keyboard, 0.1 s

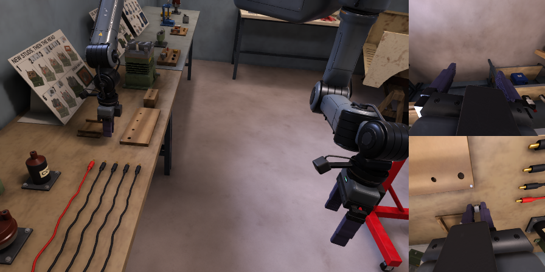R -306 617 887, -9 100 0, 1 0 -100, 19. L 324 480 408, -11 99 -6, -26 -9 -96, 94. Base. Camera 673, 5 57 82, 100 -8 0

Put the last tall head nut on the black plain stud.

R> a1 r2 j6 x19
